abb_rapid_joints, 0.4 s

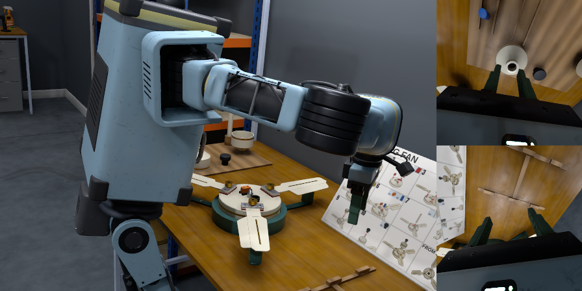R joints 103 73 -107 115 -96 77 -88, 381 -379 205, 0 0 -100, -76 -65 0, 74. L joints 103 93 -123 134 68 -69 -29, 241 404 145, 0 -1 -100, 96 28 0, 34. Torso joints 506. Base. Camera -259 -1112 668, 34 88 -34, 94 -34 6
T_ROB_R: MoveAbsJ [102.9,72.6,-106.6,115.2,-95.6,76.7,-87.7], vmax, fine, tool0;
T_ROB_R: g_MoveTo 73.7;
T_ROB_L: MoveAbsJ [103.4,93.4,-122.9,134.2,68.3,-68.9,-29.1], vmax, fine, tool0;
T_ROB_L: g_MoveTo 33.7;
Set_torso [506.2];
Set_base [0.0,0.0,0.0];

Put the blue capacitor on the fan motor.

T_ROB_R: MoveAbsJ [103.0,72.7,-106.7,115.3,-95.7,76.8,-87.6], vmax, fine, tool0;
T_ROB_L: MoveAbsJ [98.8,108.3,-122.0,135.5,65.2,-66.6,-41.0], vmax, fine, tool0;
Set_base [0.1,0.1,0.0];
